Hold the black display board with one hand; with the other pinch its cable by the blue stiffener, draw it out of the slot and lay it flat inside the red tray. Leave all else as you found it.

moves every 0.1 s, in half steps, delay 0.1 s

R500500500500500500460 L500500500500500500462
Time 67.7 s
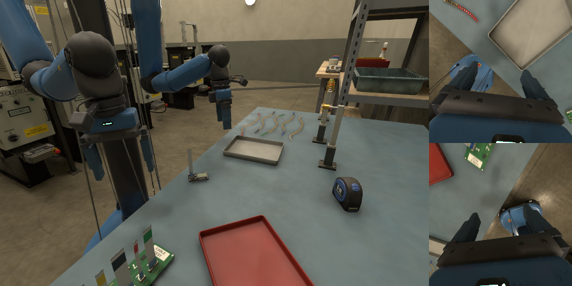C525 R451560346506600495402505481094e386518398 L507568436507600495517494402094e436534474

R502500504502506498460 L498500494
R507502512504516494460 L495502482500500502500
R509506519505528490500 L492504469500500506500
R516508527507540485460 L487506455501500508500
R523510534513552481460 L484510441499500510500
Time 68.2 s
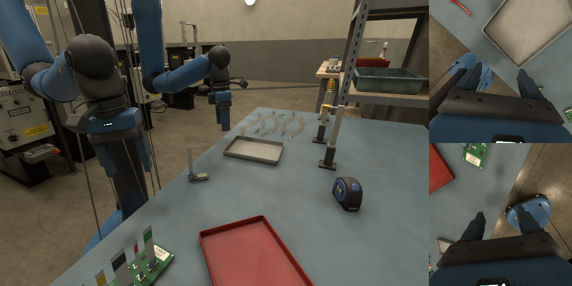C525 R452561349512599497401512497063e384519399 L506569430504600496517495402070e438534474

R525512540518562477468 L481512427499502514500
R527514544522568476500 L478512417499502516500
R527514546526568476500 L476512416499500514500
R527514546530568478500 L476512414499500514500
R527512546532568478500 L476512414499500516500
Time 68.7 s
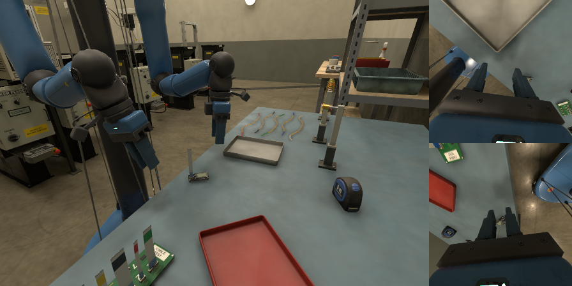C525 R460565361533594503423525558024e378524406 L500573409492600496517497401056e448534467

R529514546537566479500 L476512416499500516500
R531518546539564479500 L478512419499502514500
R533522542537556483500 L481510429499502512500
R533528536533544486500 L484508441499500510500
R528528524521530490500 L489506455499500508500
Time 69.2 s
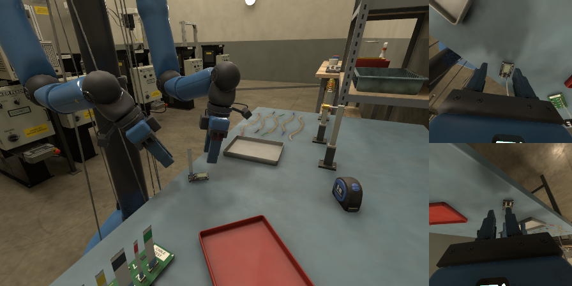C525 R469570373553584508474507596024e372529412 L494576387478598497516500401056e458532453

R519524515510514495500 L492504469498500506500
R513516507504504498500 L495504482
hold
hold
hold
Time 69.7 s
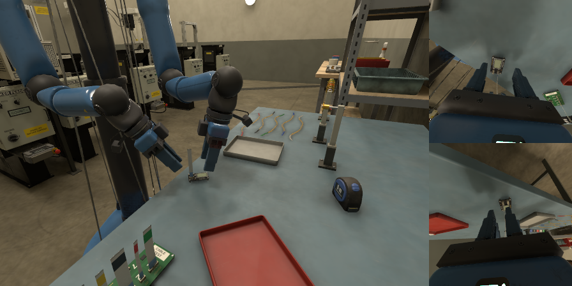C525 R473575376557582509484500599024e372529413 L492577381475597496516500401056e461531448

hold
R502508504 L494512502
R507516508 L490528505
R511522509 L486540507
R515526509 L486542505
R515522509 L488534503
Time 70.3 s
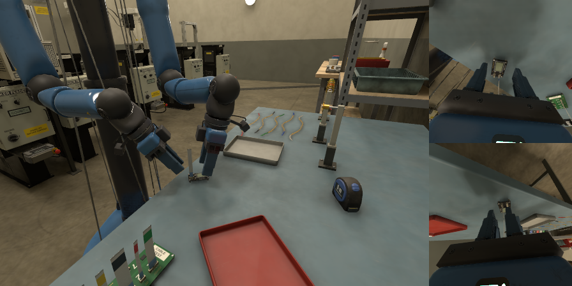C525 R474578377557582509484500599024e372529414 L490583382475597496516500401056e459531450

R510516505 L494522500
L498512500
R500502500
hold
hold
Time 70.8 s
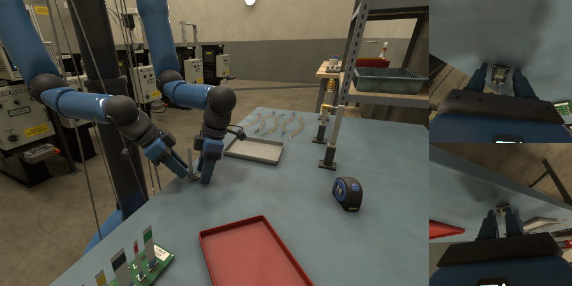C525 R476582379557582509484500599024e374528413 L489588382475597496516500401056e458532451

R506506502 L500498500500500500460
R510514501 L500498500500500500460
R512516501 L500500500500500500460
R510514501 L500500500
R506508502
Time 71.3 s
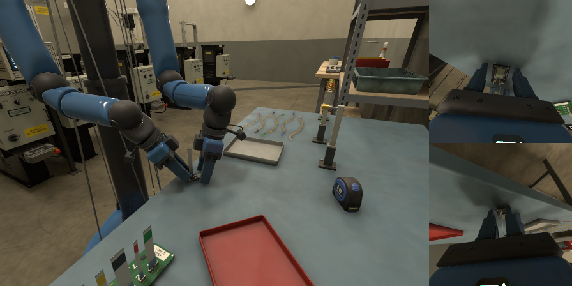C525 R479585379557582509484500599024e376527413 L489588382475597496516500401048e458532451

L500498500500500500460
hold
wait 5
R500500500500500500477 L498502500
L498506500
L498506500
